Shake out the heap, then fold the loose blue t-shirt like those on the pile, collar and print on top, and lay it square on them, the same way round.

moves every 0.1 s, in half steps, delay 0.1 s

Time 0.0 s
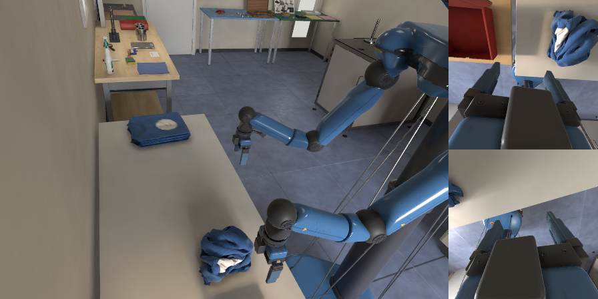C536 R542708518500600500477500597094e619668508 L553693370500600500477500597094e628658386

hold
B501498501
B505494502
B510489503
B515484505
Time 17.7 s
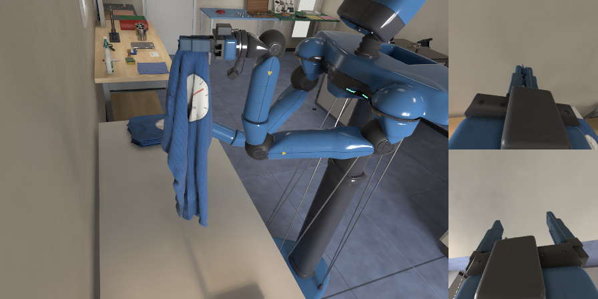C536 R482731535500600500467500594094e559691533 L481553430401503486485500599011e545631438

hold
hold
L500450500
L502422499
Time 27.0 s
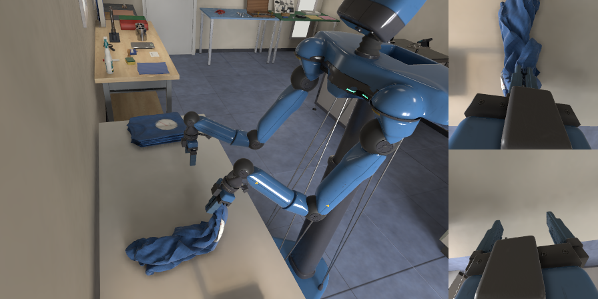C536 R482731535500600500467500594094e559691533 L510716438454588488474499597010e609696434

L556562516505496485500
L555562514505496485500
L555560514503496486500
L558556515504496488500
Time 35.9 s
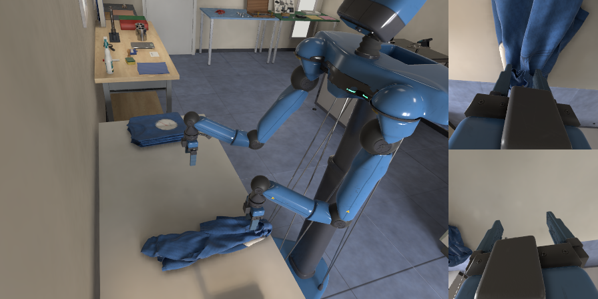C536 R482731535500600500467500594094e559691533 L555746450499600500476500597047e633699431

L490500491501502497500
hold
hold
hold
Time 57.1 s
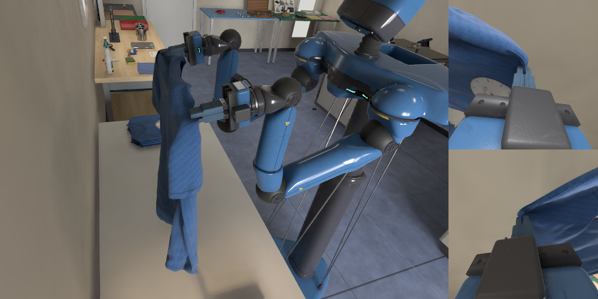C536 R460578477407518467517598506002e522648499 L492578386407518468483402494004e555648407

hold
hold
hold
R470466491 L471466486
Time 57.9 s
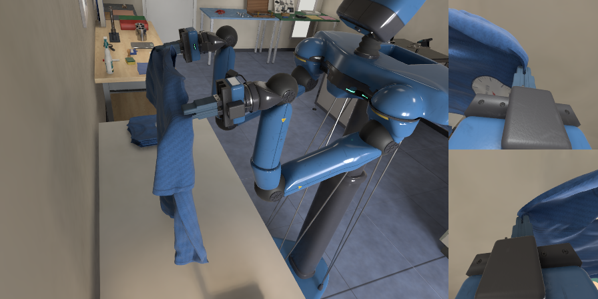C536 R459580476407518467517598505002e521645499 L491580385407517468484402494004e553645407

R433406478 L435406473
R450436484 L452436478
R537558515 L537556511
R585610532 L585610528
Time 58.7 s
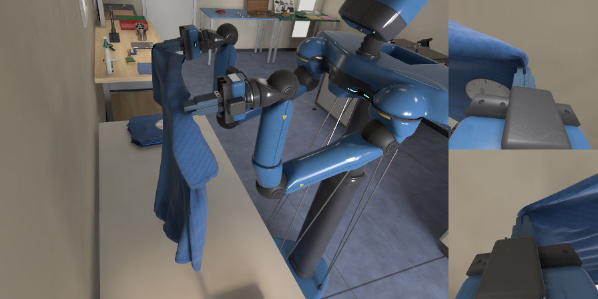C536 R455571475407517467517598505002e520643499 L487571384407517467484402494004e553644407

R572600529 L572600523
R547542520 L549542515
R501470502 L504470498
R487466499 L489464494
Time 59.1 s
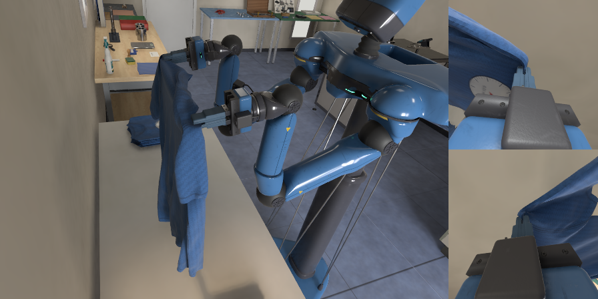C536 R462581477407517467516599505002e524652500 L494581386407517467484401494004e557652408

R489490500 L489490494
hold
hold
hold
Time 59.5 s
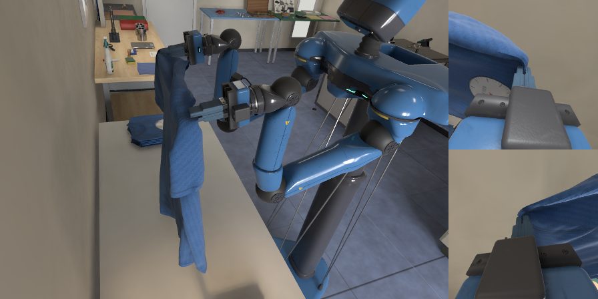C536 R460578477407518467517598505002e522647499 L492578386407517467484402494004e555648407

hold
hold
hold
hold
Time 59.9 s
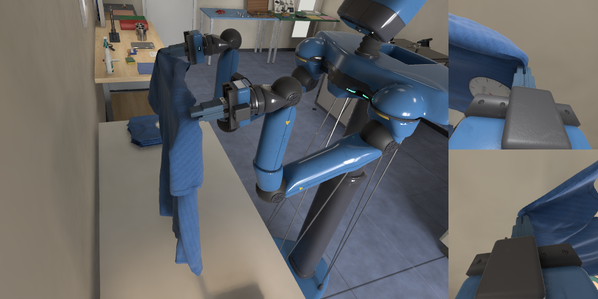C536 R460578477407517467517598505002e522647499 L493578386407517467484401494004e554648407

hold
hold
hold
hold
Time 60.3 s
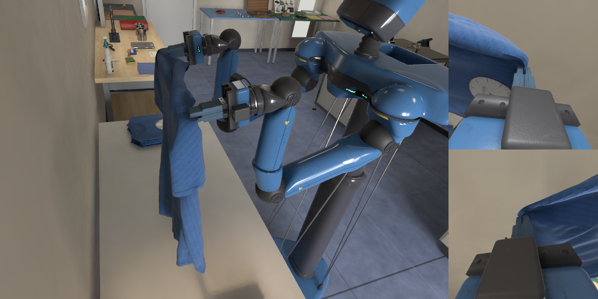C536 R460578477407517467517598505002e522647499 L492578386407517467484402494004e555648407

hold
hold
hold
L501500497
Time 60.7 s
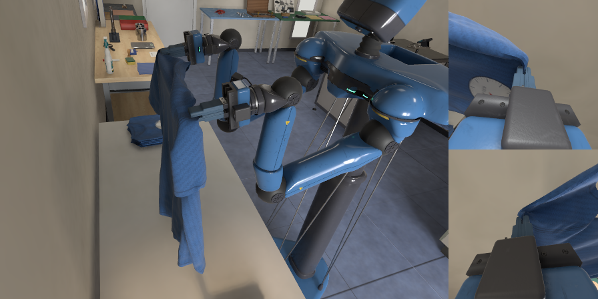C536 R460578477407517467517598505002e522647499 L492578386407517467484402494004e555648407

hold
hold
hold
hold
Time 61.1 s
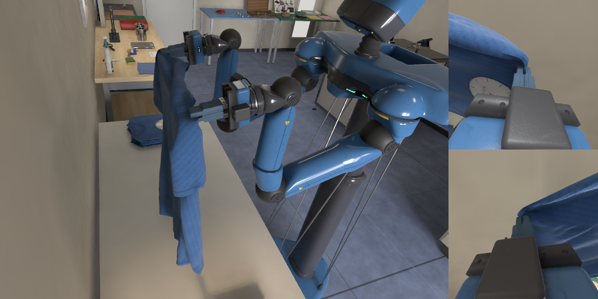C536 R460578477407517467517598505002e522647499 L492578386407517467484402494004e555648407

hold
hold
hold
hold
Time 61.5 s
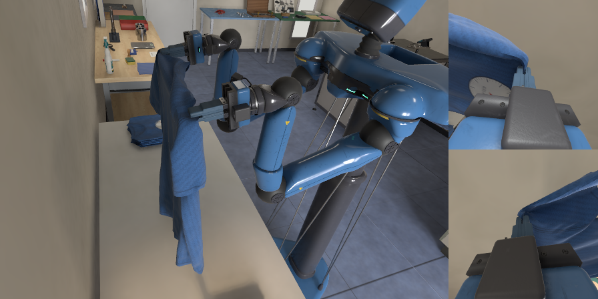C536 R460578477407517467517598505002e522647499 L492578386407517467484402494004e555648407

hold
hold
hold
hold
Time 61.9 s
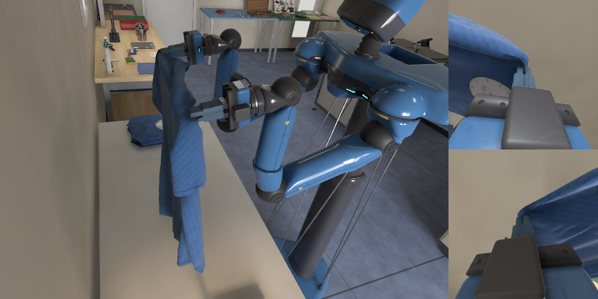C536 R460578477407517467517598505002e522647499 L492578386407517467484402494004e555648407

hold
hold
hold
hold
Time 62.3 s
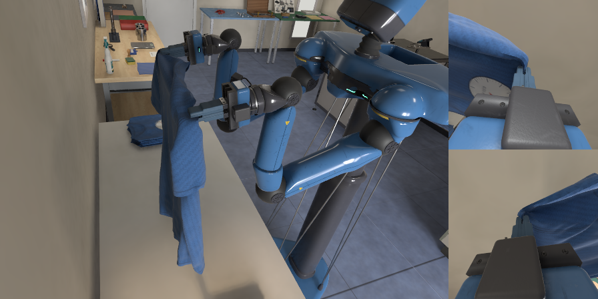C536 R460578477407517467517598505002e522647499 L492578386407517467484402494004e555648407

hold
hold
hold
hold
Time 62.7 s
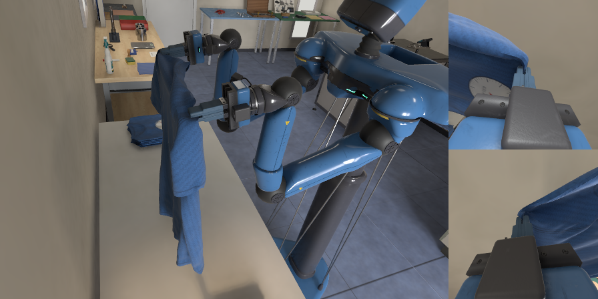C536 R460578477407517467517598505002e522647499 L492578386407517467484402494004e555648407

hold
hold
hold
hold
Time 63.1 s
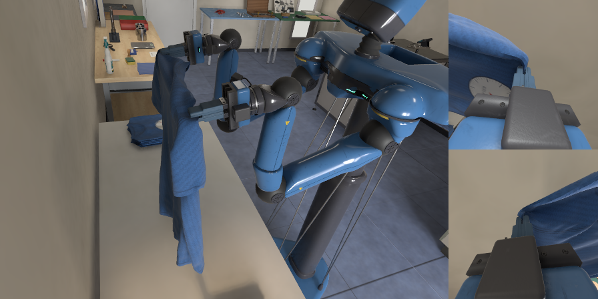C536 R460578477407517467517598505002e522647499 L492578386407517467484402494004e555648407

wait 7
B500499497
B500496488
B501491474
B501485460
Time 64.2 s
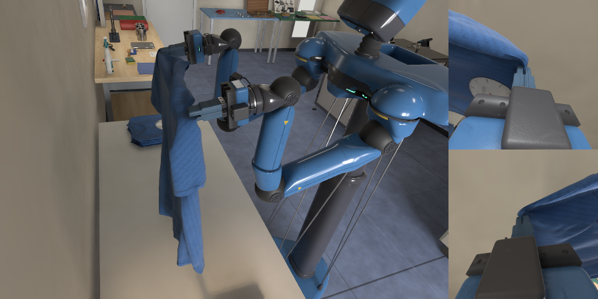C536 R460578479407517469517598505002e522647502 L491578388406517469484402494004e553648409

B501481448
B500478439
B500475432
B501474429
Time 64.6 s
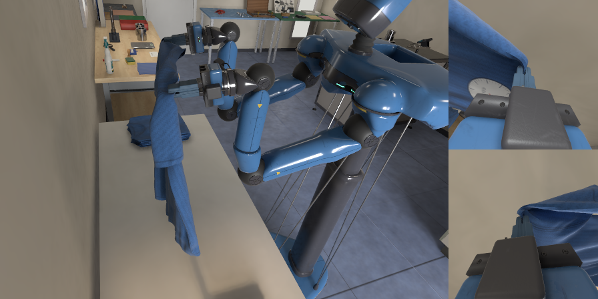C536 R457578514403518483517598503002e523647526 L474579419403517484483402497004e539648430

B501475430
B500477433
B500479438
B501482448
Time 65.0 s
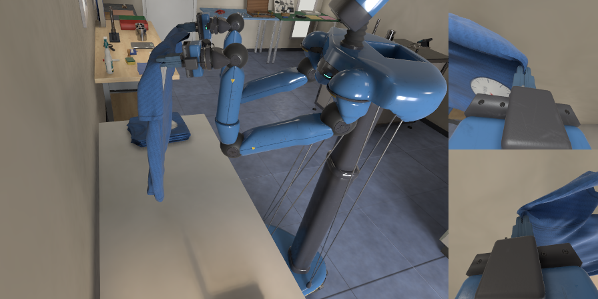C536 R464578563402518504517598499002e530647560 L459578466402517505483402501004e525648462

B501485460
B500490473
B500496487
hold
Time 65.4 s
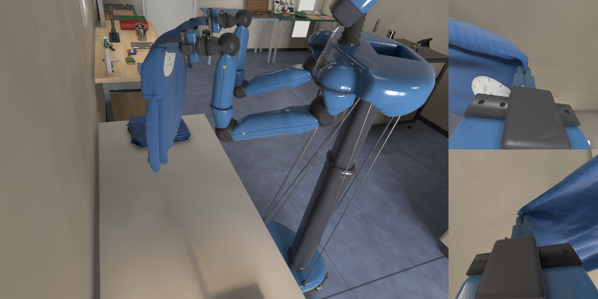C536 R473578591403517517517598496002e538647579 L456578496403517517483402503004e521648483

hold
hold
hold
R502502510
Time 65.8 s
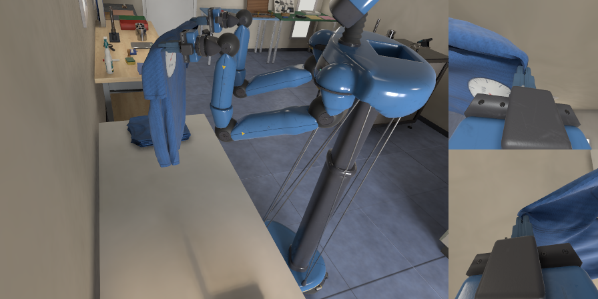C536 R473578589403517517517598497002e538647579 L456578494403517518483402502004e521648483

hold
hold
hold
hold
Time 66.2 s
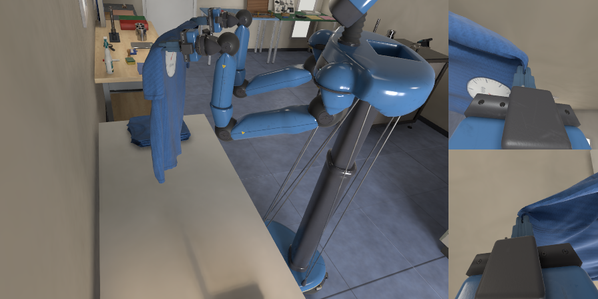C536 R473578591403517517517598496002e538647579 L456578496403517518483402503004e521648483

R500498496500500500500 L500500496
hold
hold
hold
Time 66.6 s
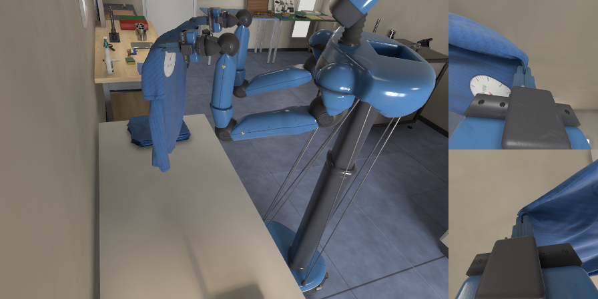C536 R473578590403517517517598496002e538647579 L456578495403517518483402503004e521648483

hold
hold
hold
hold
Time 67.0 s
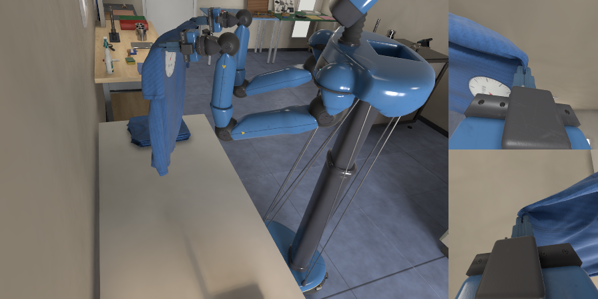C536 R473578590403517517517598496002e538647579 L456578496403517518483402503004e521648484

hold
hold
hold
hold
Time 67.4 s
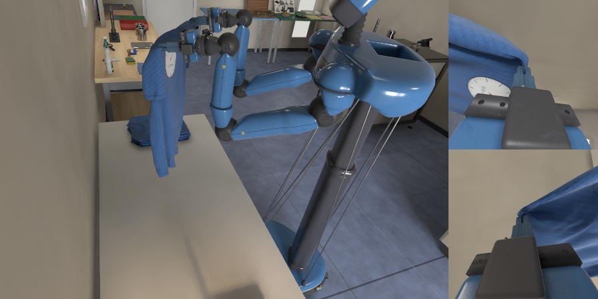C536 R473578590403517517517598496002e538647579 L456578496403517518483402503004e521648483

hold
hold
hold
hold
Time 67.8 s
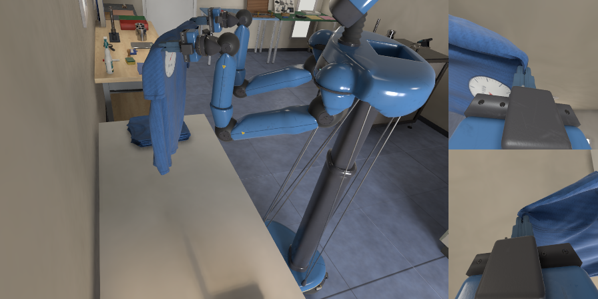C536 R473578590403517517517598496002e538647579 L456578496403517518483402503004e521648484

hold
hold
hold
hold
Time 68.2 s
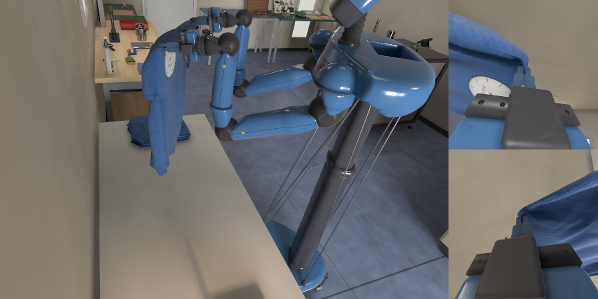C536 R473578590403517517517598496002e538647579 L456578496403517518483402503004e521648483

hold
hold
hold
hold
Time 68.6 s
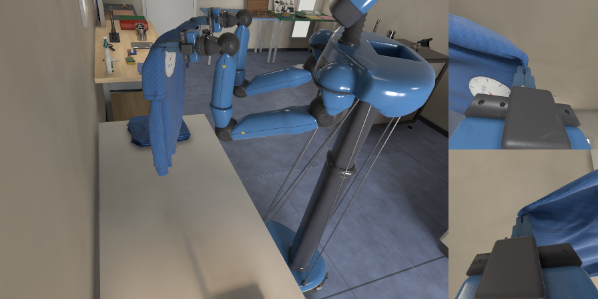C536 R473578590403517517517598496002e538647579 L456578496403517518483402503004e521648483

hold
hold
hold
hold
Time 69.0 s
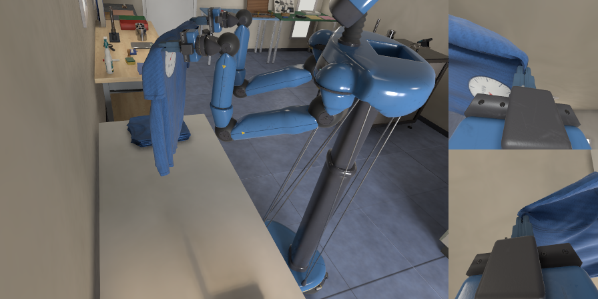C536 R473578590403517517517598496002e538647579 L456578496403517518483402503004e521648483

hold
hold
hold
hold
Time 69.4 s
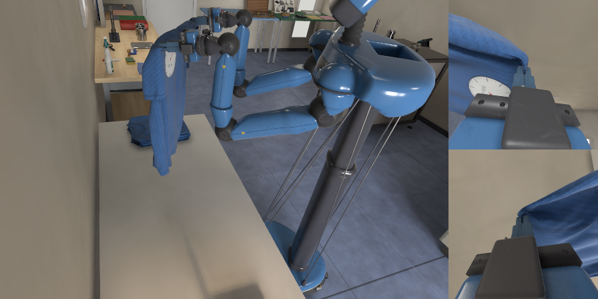C536 R473578590403517517517598496002e538647579 L456578496403517518483402503004e521648483

hold
hold
hold
hold
hold
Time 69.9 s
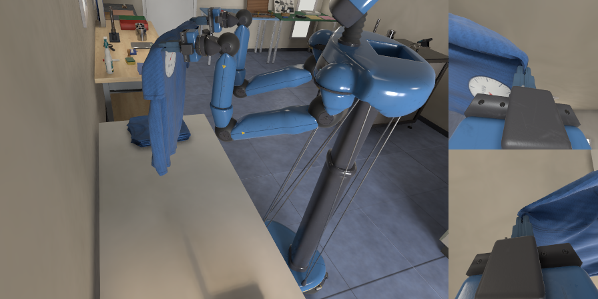C536 R473578590403517517517598496002e538647579 L456578496403517518483402503004e521648483

hold
hold
hold
hold
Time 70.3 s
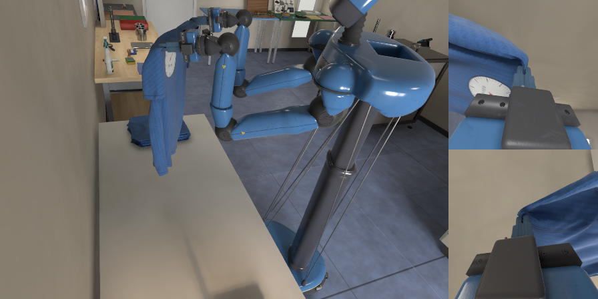C536 R473578590403517517517598496002e538647579 L456578496403517518483402503004e521648483

hold
hold
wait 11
R507504506499506498500 L495502504496506500500
R510506509498510496500 L489504509493510499500
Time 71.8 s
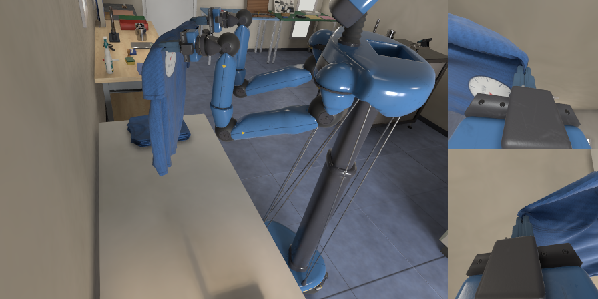C536 R473578590403518517517598496002e538647579 L456578496403517518483402503004e521648483

R513508510500512494500 L480508515490512497500
R516512513500512494500 L473510519490512497500
R521514515498512494500 L467514526490512497500
R525518518498512494500 L462516535491512499500
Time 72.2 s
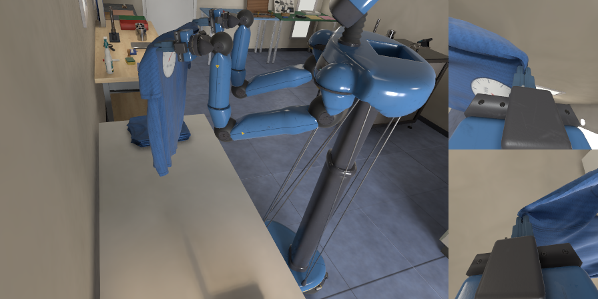C536 R476580592405522525520598493002e538647578 L451580500406521526481402511004e520647482

R529522518498512494500 L456520546491512499500
R532524519500512496500 L449524551489512500500
R531524518500514496500 L449524555492514501500
R530524516500514496500 L450524557492514501500
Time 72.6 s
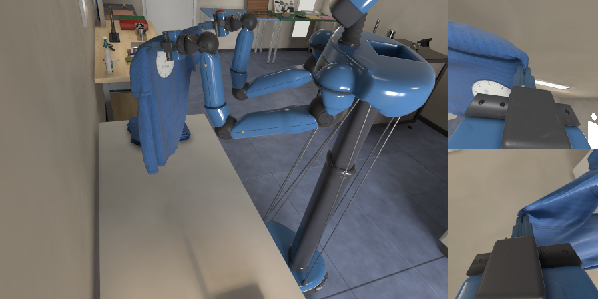C536 R482585596409525532523597490002e539650577 L441585511409524534482404519004e520646484

R529522512498512496500 L450524557492512501500
R526522511498512496500 L453524560492512501500
R525522509501514497500 L455524564493514503500
R525522507501514497500 L455522564494514502500
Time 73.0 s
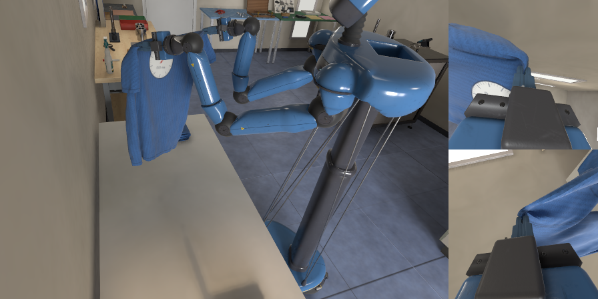C536 R488590599413527540524596487002e541653575 L430590524413525541485405526004e520644488

R524520505501512497500 L457522565494512502500
R523516504502512499500 L460518566493512503500
R520510502500510500500 L461510568493512503500
R519502503500510500500 L462504572494512502500
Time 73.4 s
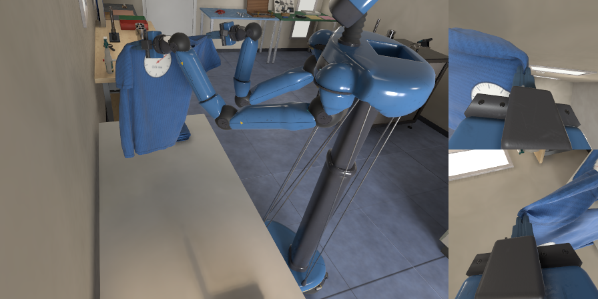C536 R493594600417528548524596486002e543658572 L421594539417527549489406532004e520640492

R518498501499510498500 L465500573495512504500
R516498498501510497500 L467500572495512504500
R512498497502510499500 L471500566495510504500
R509498496500508500500 L475498556495510504500
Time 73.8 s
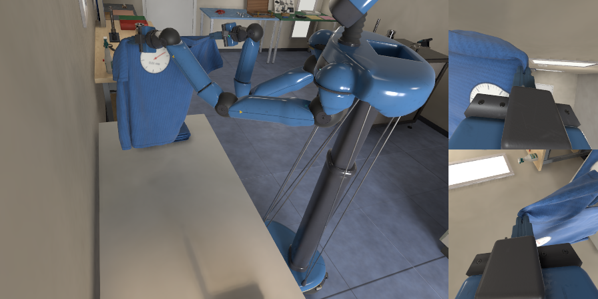C536 R496594600421528554524596485002e543658568 L413595555421527555493407536004e518629498

R507500497498508501500 L481500549494510502500
R506500498498508501500 L485500538494508502500
R506498498499506498500 L491500530495508504500
R506498498499504498500 L493498520497506503500
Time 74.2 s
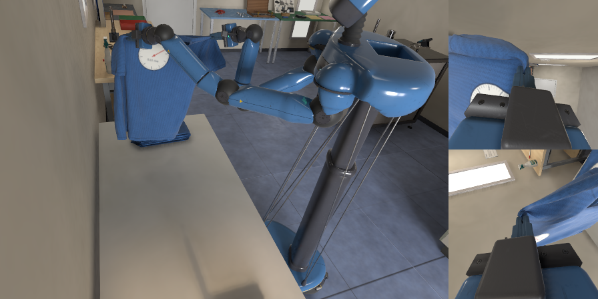C536 R497595599424529558523596483002e543658565 L409595565425528560497408539004e518617501

L496500510498504501500
hold
R502498499
hold
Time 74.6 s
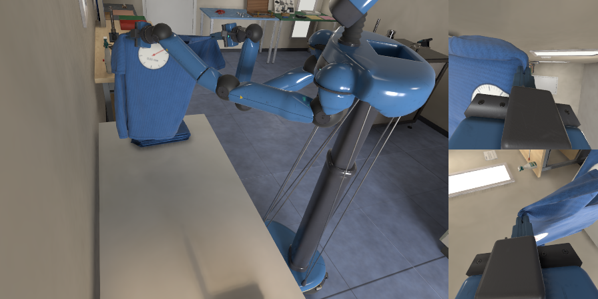C536 R497595599424529559523596482002e543657565 L408594567427528562499408540004e517613502

L500500500
hold
hold
hold
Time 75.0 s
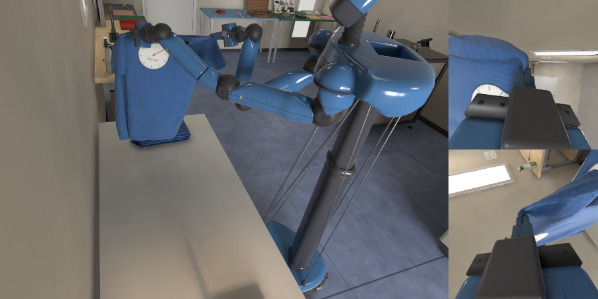C536 R497594599424529559523596482002e543657564 L408594567427528562499409540004e517612502

hold
hold
hold
hold
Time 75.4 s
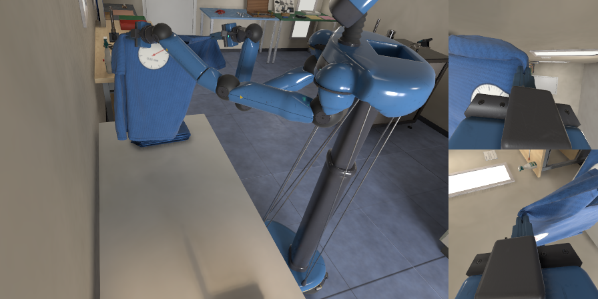C536 R497594599424529559523596482002e543657564 L408594567427528562499409540004e517612502

hold
hold
hold
hold
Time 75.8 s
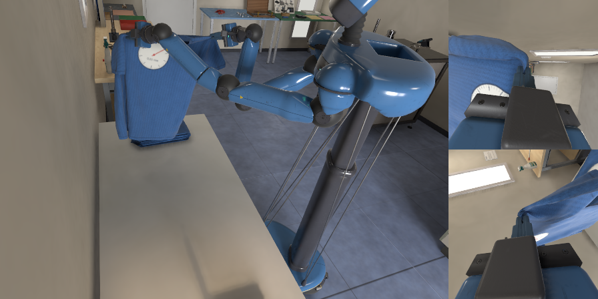C536 R497594599424529559523596482002e543657564 L408594567427528562499409540004e517612502

hold
hold
R506506498498502501500 L502508495496502502500
R510514492496504500500 L504516490494506502500
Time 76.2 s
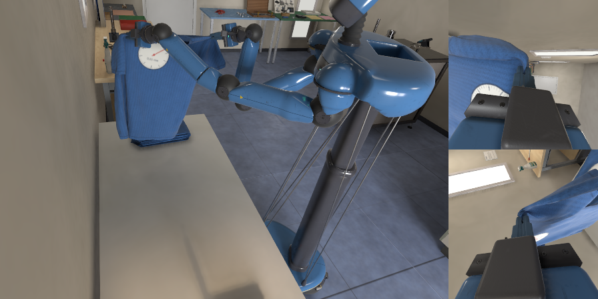C536 R497595599425529559523596482002e543657564 L408595567427528562499409541004e517612502

R510522483496504500500 L506524483494506502500
R511528474496502500500 L508528473494504500500
R514536466495502498500 L511538463494504500500
R518542458495500498500 L513544458494506500500
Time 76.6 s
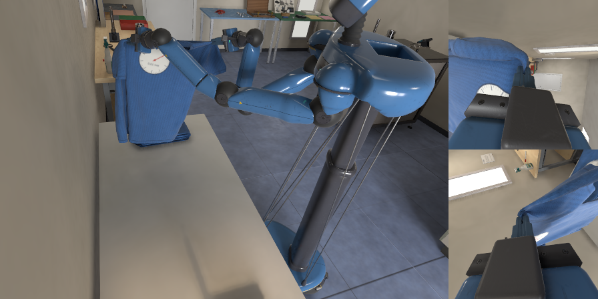C536 R499600595426532559523595478002e546661561 L410600563429531564501410544004e517619499

R522550452495498498500 L517554452496506500500
R522556448493498499500 L519560445495504498500
R521560446490498497500 L520562444495504498500
R523560445492498497500 L520562444493504499500
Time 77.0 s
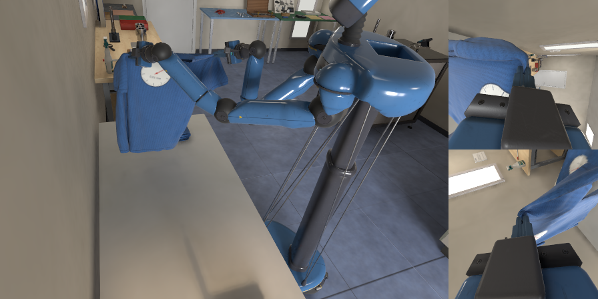C536 R503612584425535556524593474002e554669554 L414612552432534565502412548004e518633493

R523560445492496497500 L520564444493502499500
R521560446490496497500 L520562442495502498500
R522560448488496496500 L520562444494502496500
R523560445488494496500 L520562444494502496500
